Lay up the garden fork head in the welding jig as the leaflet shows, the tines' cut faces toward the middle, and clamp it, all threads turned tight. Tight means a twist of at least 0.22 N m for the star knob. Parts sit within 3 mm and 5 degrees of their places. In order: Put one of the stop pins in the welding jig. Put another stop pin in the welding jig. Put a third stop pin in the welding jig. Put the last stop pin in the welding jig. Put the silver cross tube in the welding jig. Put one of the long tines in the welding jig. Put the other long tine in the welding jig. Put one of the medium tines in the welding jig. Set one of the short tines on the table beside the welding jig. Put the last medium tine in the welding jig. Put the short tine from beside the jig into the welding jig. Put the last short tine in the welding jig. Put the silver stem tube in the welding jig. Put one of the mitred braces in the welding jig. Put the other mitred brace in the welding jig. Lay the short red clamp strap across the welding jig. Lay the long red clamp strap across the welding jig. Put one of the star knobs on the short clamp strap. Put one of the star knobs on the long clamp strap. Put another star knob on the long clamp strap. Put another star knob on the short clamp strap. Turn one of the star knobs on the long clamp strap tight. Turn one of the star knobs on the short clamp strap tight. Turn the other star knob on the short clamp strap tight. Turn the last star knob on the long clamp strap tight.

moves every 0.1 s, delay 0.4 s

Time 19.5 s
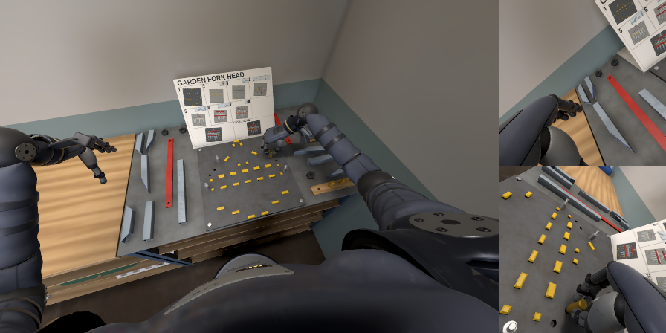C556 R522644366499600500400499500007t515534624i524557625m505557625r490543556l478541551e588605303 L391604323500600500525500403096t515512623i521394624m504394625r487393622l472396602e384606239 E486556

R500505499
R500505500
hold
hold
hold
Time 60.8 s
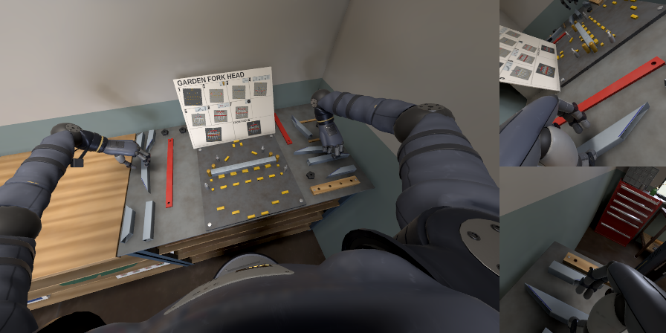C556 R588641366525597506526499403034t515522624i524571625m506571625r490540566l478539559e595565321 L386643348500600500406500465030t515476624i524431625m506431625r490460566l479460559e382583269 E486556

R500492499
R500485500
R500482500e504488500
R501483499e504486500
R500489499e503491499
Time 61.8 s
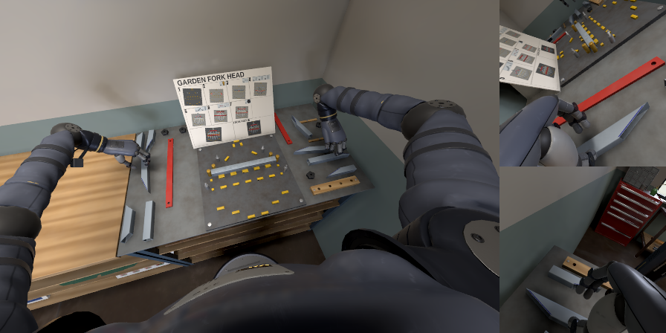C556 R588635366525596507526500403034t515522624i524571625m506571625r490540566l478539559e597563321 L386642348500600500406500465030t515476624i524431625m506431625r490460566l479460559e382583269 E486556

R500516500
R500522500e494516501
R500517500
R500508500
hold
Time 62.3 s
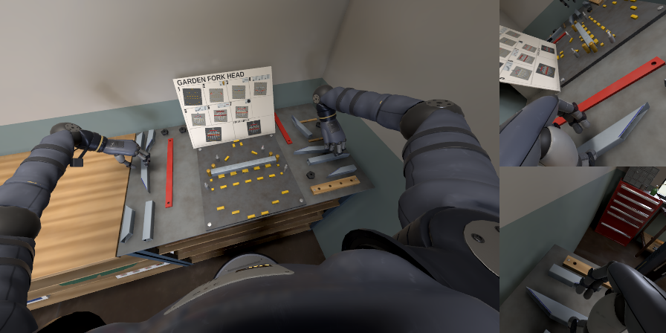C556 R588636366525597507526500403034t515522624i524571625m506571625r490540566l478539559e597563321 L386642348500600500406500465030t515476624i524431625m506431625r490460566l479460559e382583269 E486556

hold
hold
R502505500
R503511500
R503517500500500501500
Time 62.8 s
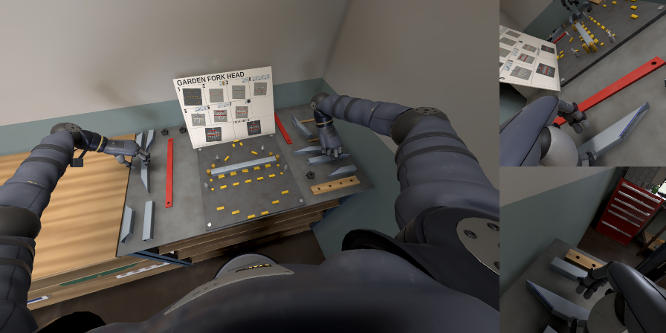C556 R588643366525597507526500403034t515522624i524571625m506571625r490540566l478539559e595568321 L386642348500600500406500465030t515476624i524431625m506431625r490460566l479460559e382583269 E486556

R502519500
R502516500
R500511500500500500500
R500506499
hold
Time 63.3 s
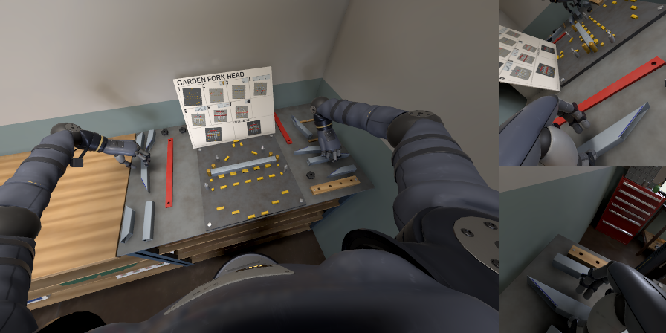C556 R589648366525597507526500403034t515522624i524571625m506571625r490540566l478539559e594570321 L386642348500600500406500465030t515476624i524431625m506431625r490460566l479460559e382583269 E486556

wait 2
Rt500506500i500496500m500496500
hold
Rm500496500
Rt499500500i500496500m500496500
Rt500499500m500496500
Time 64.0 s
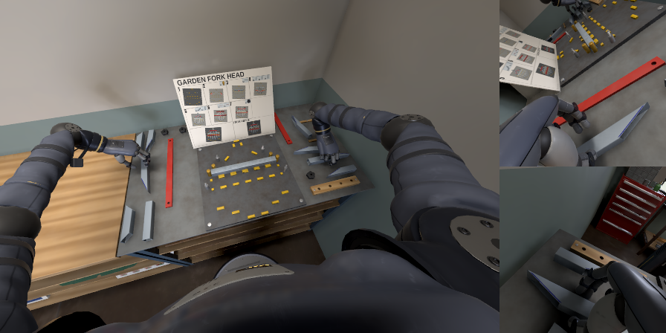C556 R589652366525597507526500403034t515522624i524571625m506571625r490540566l478539559e592573322 L386642348500600500406500465030t515476624i524431625m506431625r490460566l479460559e382583269 E486556

Ri500496500m500496500
Ri500496500m500495500
Ri500496500m500501500
Rt500506499i500499500m500499499
Rt501515496i499496498m500495497r500500498l501501498
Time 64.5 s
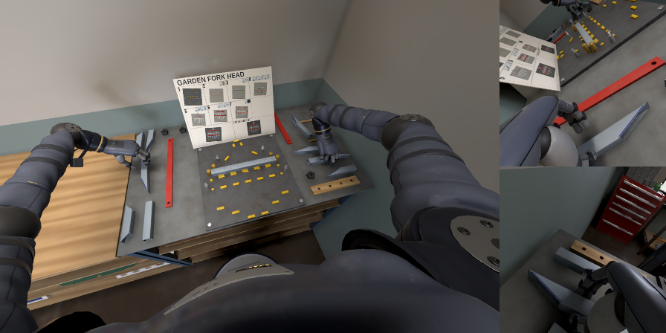C556 R589652366525597507526500403024t515526624i524565625m506565625r490540566l478539559e592573322 L386642348500600500406500465030t515476624i524431625m506431625r490460566l479460559e382583269 E486556

Rt502523493i499492497m500490496r500500497
Rt502523493i498490497m500490496l501501497
R500495500i498489497m499489496r500500497
R499487500m499489496r500500497l501500498
R492477497500504500500i499489496l500500498
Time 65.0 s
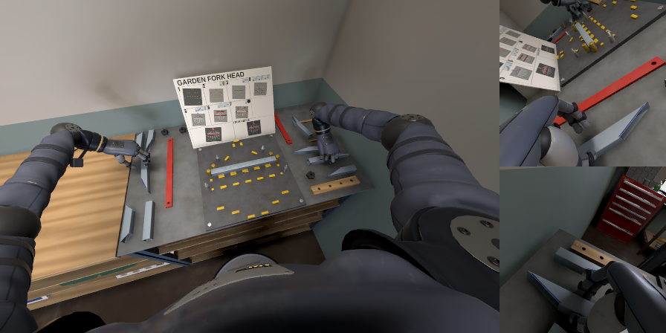C556 R589652366525597507526500403021t515528624i524563625m506563625r490541565l479539558e592573321 L386642348500600500406500465030t515476624i524431625m506431625r490460566l479460559e382583269 E486556

R479468491500510500500r500500497l500500498
R465467485500516500500e505487500
R453475480500522500500r500501497l500501498e499487504
R445483477499526500500e496492504
R442489475499528501500
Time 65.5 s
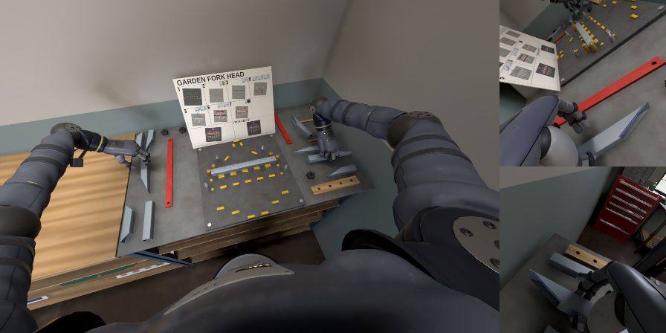C556 R586645365525597506521500402020t515528624i523563625m506563625r490540561l479540555e593570321 L386642348500600500406500465030t515476624i524431625m506431625r490460566l479460559e382583269 E486556

R442493475500528501500r500501498l500501498
R442496474500528501500
R441498474499529501500e497507500
R441499474499529501500e498508499
R441499475500529501500
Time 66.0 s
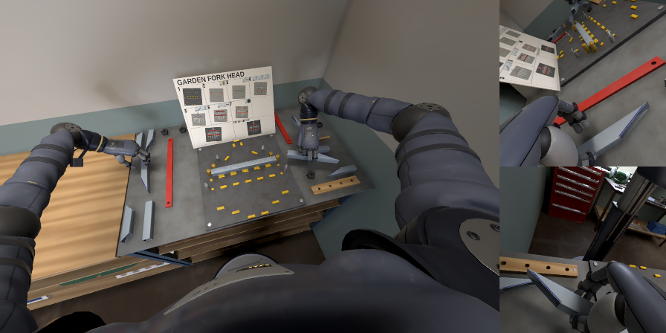C556 R559634353525597495477501403020t515528624i524563625m506563625r490541558l478541552e594566322 L386642348500600500406500465030t515476624i524431625m506431625r490460566l479460559e382583269 E486556

R441499474500529501500
R441499474500528501500
R441500474500528501500
R444504476500527501500e493506502
R450511478500525501500e490507503
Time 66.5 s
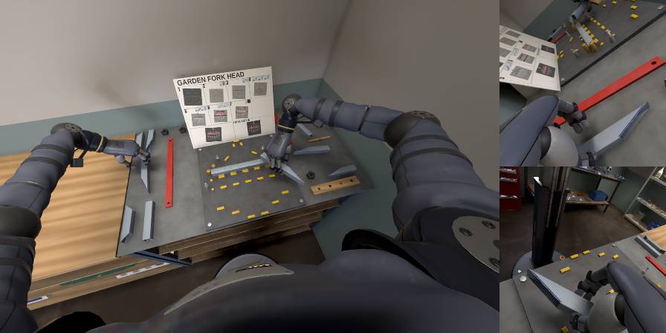C556 R527633339519597483431501428020t515528624i524563625m506563625r490542556l478542551e593570321 L386642348500600500406500465030t515476624i524431625m506431625r490460566l479460559e382583269 E486556

R463516483500519502500e491510501
R480519490500510502500
R493515497501504501500
hold
R499501500
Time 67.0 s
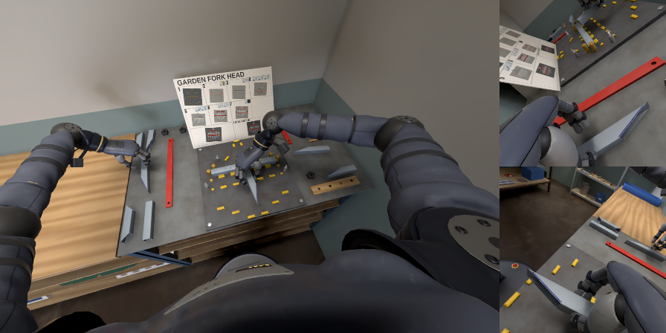C556 R498636326509596475405501469020t515528624i524563625m506563625r490542556l478542551e589574322 L386642348500600500406500465030t515476624i524431625m506431625r490460566l479460559e383583269 E486556

hold
hold
hold
R499506499501499500500 L500505500t500502500i500497500m500497500
R499512498 L499511500
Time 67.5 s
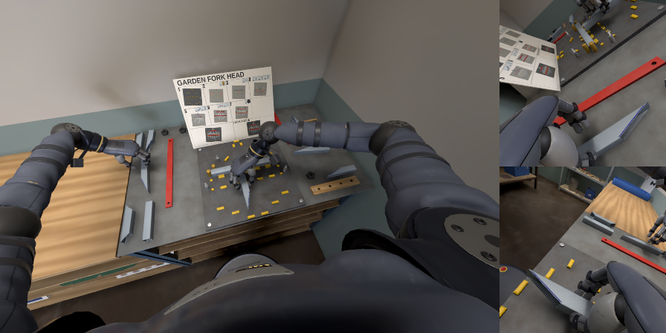C556 R494641324507597475403500474020t515528624i524563625m506563625r490542556l478542551e587578322 L386642348500600500406500465030t515476624i524431625m506431625r490460566l479460559e382583269 E486556

R499513499 L499517500
R499509500 L499519500
R499505502 L499516500
R500502503 L500512500
R500503502
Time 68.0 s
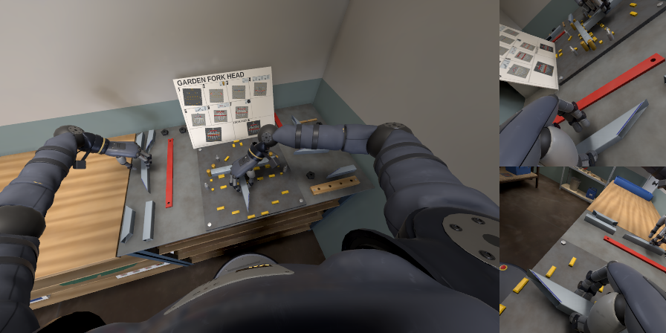C556 R494645324507597476404500473020t515528624i524563625m506563625r490542556l478542551e586579322 L385646348500600500406500465035t515478624i524428625m506428625r490460566l479460559e383584270 E486556

R500505500
R500506500 L500500500
R500505500
R499503501
R499501502
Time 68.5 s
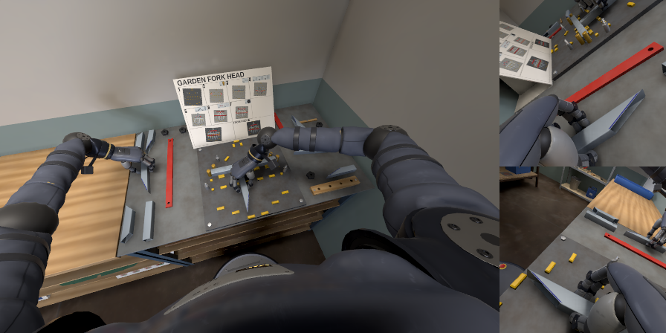C556 R493648324507597476404500473020t515528624i524563625m506563625r490542556l478542551e585581322 L385652348500600500406500465035t515478624i524428625m506428625r490460566l479460559e387586272 E486556

hold
hold
Rt501516495i499492498m500492497r500501500 Lt500496500i500504500m500504500
Rt500506499i499497499m500497499 Lt500495500i500505500m500505500
Rt500499500i500501500m500501500r500499500 Li500505500m500505500
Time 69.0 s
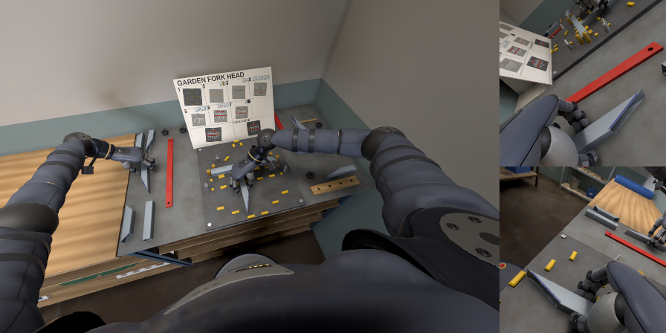C556 R493650325507597476404500473020t516528624i524563625m506563625r490542556l478542551e584582322 L385652348500600500406500465035t515478624i524428625m506428625r490460566l479460559e387586272 E486556

Rt500498500i500502500m500502500r500499500 Lt500496500i500505500m500505500
Rt500497500i500503500m500503500 Lt500497500i500505500m500505500
Rt500497500i500504500m500504500 Lt500497500i500505500m500505500
Ri500503500 Li500502499m500502499
Rt500499500i500502500m500503500r500500503l500499503 Lt501488497i499505498m500505497r500500498l500500498
Rt499500500i500502500r500499504 Lt502479494i498508497m500508496r500500497
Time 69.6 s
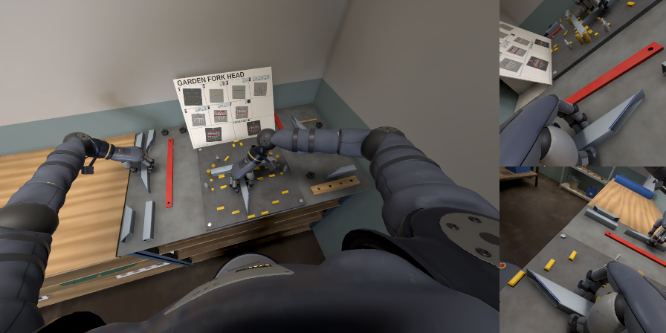C556 R493650325507597476404500473024t516526624i524565625m506565625r490542556l478542551e584582322 L385652348500600500406500465023t515473624i524434626m506434626r490460566l479460559e387586272 E486556

Rr500499507l501498506 Lt502478492i498510497m499510496l500500497
R501499500m500501500l501499503 L501498500500501500500t502478493i499511497m499511496r500500497
R501492500r500500504 L501490500i499512497r500500497l501499498
R502483501500501500500l500500502 L504481500r500500497l501499498
R508476509501509501500r500500502 L516471497r500500497l501499498
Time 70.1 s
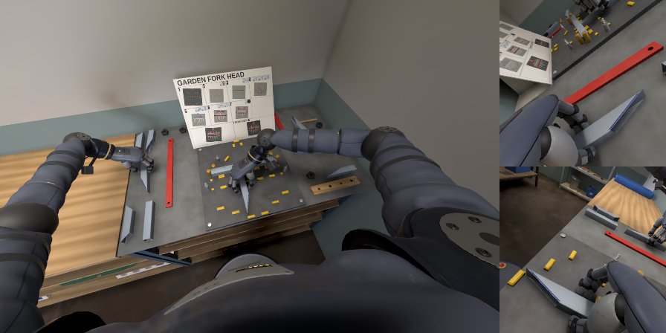C556 R493650325507597476404500473031t515523624i524569625m506569625r490541560l478541553e584582322 L385653348500600500406500465020t515471624i523436625m507436625r490460564l479460558e387586272 E486556

R517475519501518502500e529482492 L531466494e481495479
R526481528502527503500l500500502e537482485 L548470492500501500500r500499497l500500498e485497481
R532490535503534504500e540485479 L559478491e492501486
R534495538504536504500 L565487491500501500500l500500498e498505492
R533497538504536503500 L564492490500502499500e502506498
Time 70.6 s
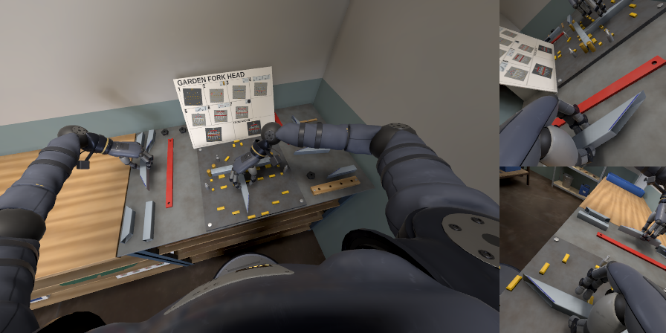C556 R496642328504597477401500483031t515524624i524570625m506570625r490541565l478539558e589579321 L391643348500600500406500466019t515471624i524436626m506436625r490460559l479459554e384585268 E486556

R531498537504536502500 L564495490r499499499l500499499
R531498536505536501500 L564497490500501499500
R531498537505536501500 L565498490500501500500
R531498537505536501500 L565498490500502500500r500498499
R531499537505536499500 L565498490
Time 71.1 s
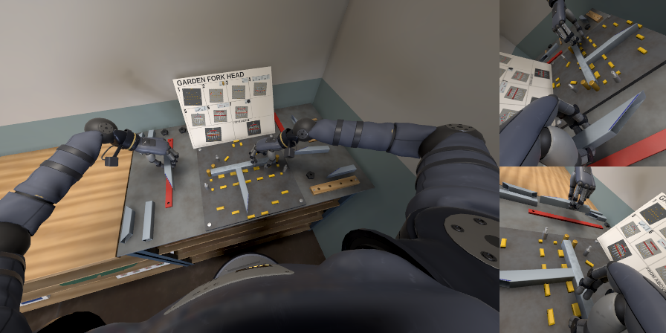C556 R512637348485598487411493545031t515524624i524570625m506570625r490540566l478539559e607570311 L423634343500600500405500468019t515471624i524436626m506436625r491459557l479459552e379586262 E486556

R531499538506537498500 L565498490500501499500e521507520
R530498539506537498500 L564498490500501499500
R529498539505537497500 L564498491500502500500
R529498538504537496500 L565499490
R530499538504537496500 L564501490
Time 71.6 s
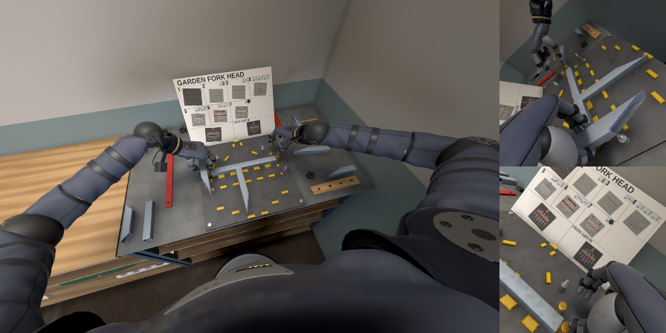C556 R529636369482598507459486590031t515524624i524570625m506570625r490540566l478539559e614572303 L459633337499600500404499471019t515471624i524436626m506436625r490457556l478458551e387591269 E486556

R529499539503537495500e470512522 L558507491501501499500
R528499539503536495500 L549513492501502499500
R528499539502536494500 L530518495
R527500538501536494500 L513518498
R523503533501532495500 L503511499
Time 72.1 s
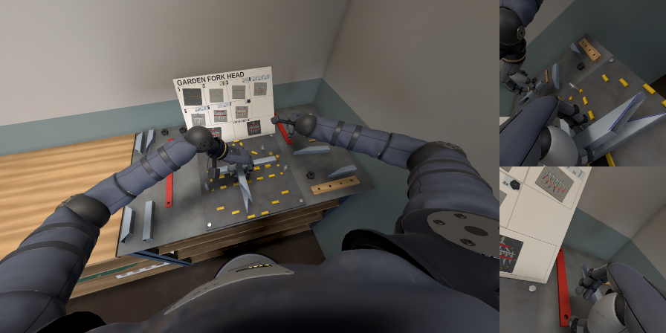C556 R546635391498597523525479594031t515524624i524570625m506570625r490540566l478539559e607580307 L494634332499600500404499473019t515471624i524436626m506436625r490457556l478458551e405595282 E486556

R519508528500527495500
R515512520499520496500
R508515511499513498500
R505514505500507498500
R501507501
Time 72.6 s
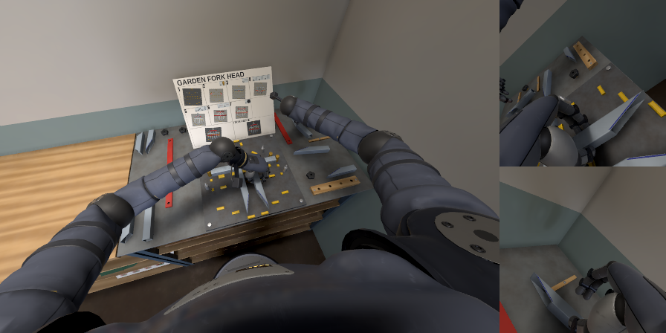C556 R562636411521596520574472561031t515524624i524570625m506570625r490540566l478539559e584584320 L506641330500600500403500474019t515471624i524436626m506436625r490457556l478458551e416600284 E486556

hold
R499500499
hold
hold
hold
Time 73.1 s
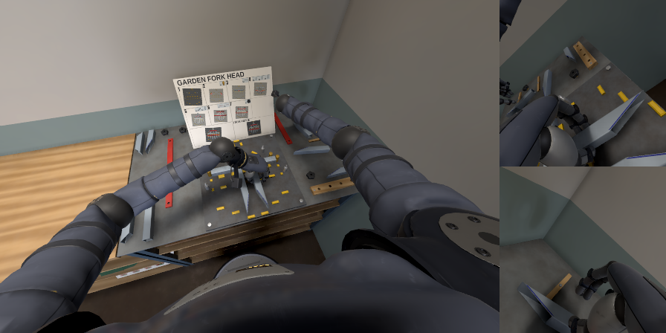C556 R566641416527595515583469547031t515524624i524570625m506570625r490540566l478539559e567585326 L506641330500600500403500474019t515471624i524436626m506436625r490457556l478458551e416600284 E486556

R499501499 L499499499
hold
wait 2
L501506500499499500500
L501512500
L500512500499499500500
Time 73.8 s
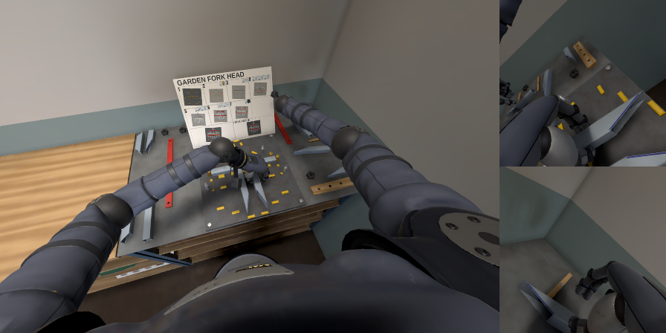C556 R566642416527595515582469548031t515524624i524570625m506570625r490540566l478539559e567585326 L506641330500600500403500474019t515471624i524436626m506436625r490457556l478458551e415600284 E486556

L500508500
L500505501
L499503503
L499503502
L500504501
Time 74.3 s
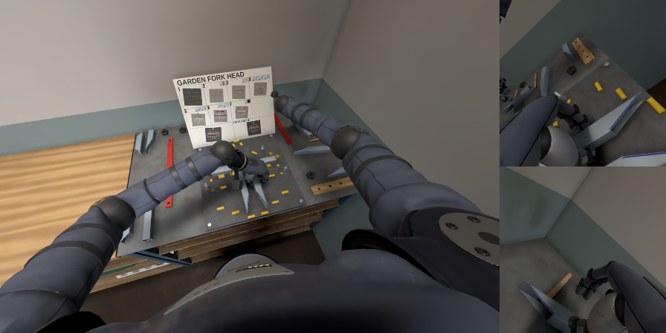C556 R566642416527595515582469548031t515524624i524570625m506570625r490540566l478539559e567585326 L506646330500600499404500473019t515471624i524436626m506436625r490457556l478458551e416602283 E486556

L500505500
L500505500
hold
L500500501
hold
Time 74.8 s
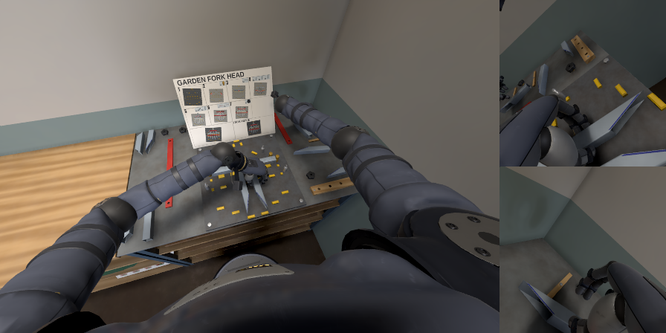C556 R566642416527595515582469547031t515524624i524570625m506570625r490540566l478539559e567585326 L506648331500600499404500473019t515471624i524436626m506436625r490457556l478458551e417602282 E486556

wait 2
R500494501500500502500t500498500i500503500m500502500 Lt501489497i499506498m500505498
R500489501501500505500 Lt500501500i500501500m500501500
R501492501502499511500m500502500e520494498 L500499501t500501500i500498500m500499500
R502499502503499517500 L500497500t500502500i500497500m500497500
R502505503503498520500 L500492500t500503500i500496500m500496500
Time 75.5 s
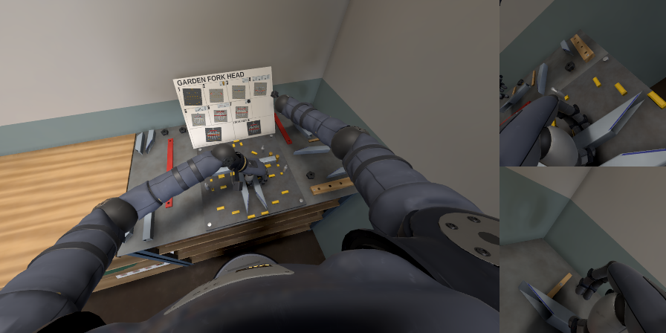C556 R566642416527595515582469547031t515524624i524570625m506570625r490540566l478539559e567585326 L506649331500600499404500473019t515471624i524437626m506436625r490457556l478458551e417603282 E486556

R501510503503497519500 L498486500t500503500i500496500m500496500
R501508503503497515500 L487480500500499500500
R501506502502498510500 L474477500500498500500i500498500r500502504l500501501
L457480501500497500500l501502505
R499500499501500501500 L444486501500496500500r500502507l500501504
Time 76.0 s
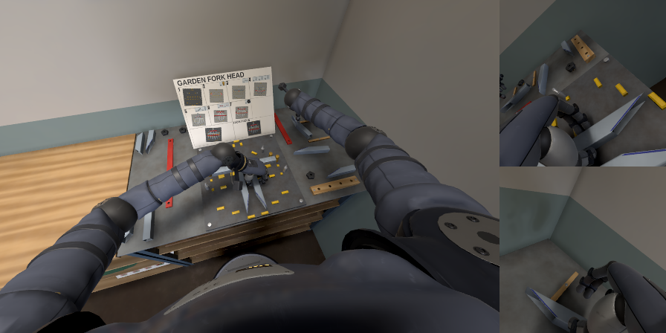C556 R565640417504598519587488548036t515522624i524573625m506572625r490540566l478539559e577584324 L506648331500600499404500473026t515474624i524433626m506433625r490457556l478458551e417602283 E486556

L439491502500496500500r500500504l500501503
R499500500500500500500 L439495502499496500500r500500502l500500502
R500500500 L439496502499495500500r500500502e463486475
L438496502500495501500l500500502
R501500500 L439495502500496501500r500500502
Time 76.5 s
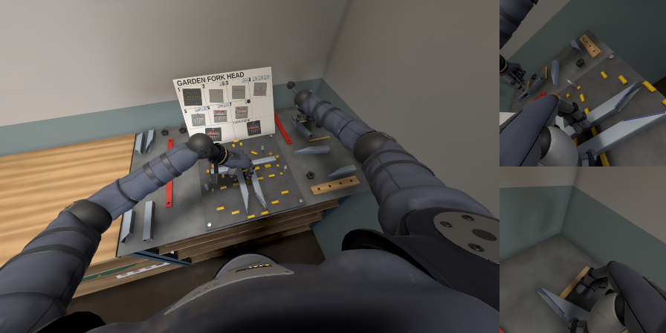C556 R565643418487597522586500550036t515522624i524573625m506572625r490540566l478539559e581586321 L488638332500600500405500468031t515476624i524430626m506430625r490459560l479460555e402598278 E486556

R500500500 L439496501500496500500r500500502l500500502
L438497501500495500500
L438497502500495500500r500501501
L439496502500496500500l501501501
L439496502500496500500
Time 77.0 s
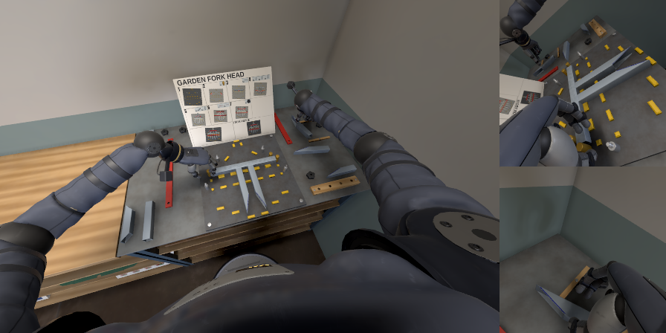C556 R565643418487597522586500550036t515522624i524573625m506572625r490540566l478539559e582586321 L454635333500600500408500460031t515476624i524430626m506430625r490459564l478460558e383591263 E486556

L438496501499495501500
L438496501499495501500
L439496502500496500500e492488492
L440496502500496500500
L444496502500496501500
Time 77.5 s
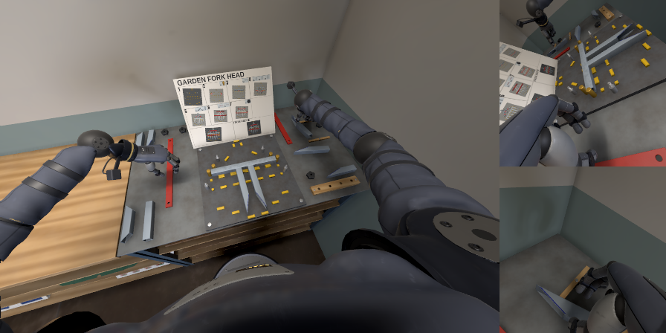C556 R565643418487597522586500550036t515522624i524573625m506572625r490540566l478539559e581586321 L420632334501600500412501453031t515476624i524430626m506430625r490460566l479461560e373584250 E486556

L451497502500496501500
L464497501500497500500
L477498500500498500500
L489499500
hold
